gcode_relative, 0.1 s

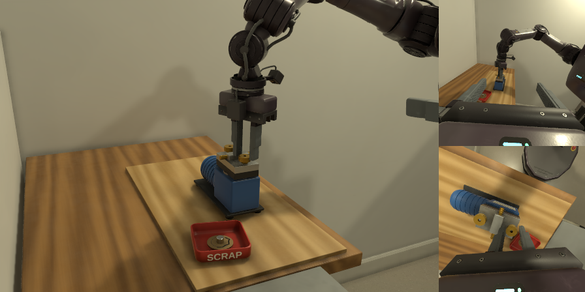R 570 -208 152, 0 0 -100, -40 92 0, 31. L 512 173 334, -3 -99 -10, -100 2 7, 110. Base. Camera 963 470 434, -42 -85 -33, -90 44 1

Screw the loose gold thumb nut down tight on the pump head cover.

T1 G91 G1 X0.0 Y0.0 Z0.0 A0.0 B0.1 C11.9 S31.9
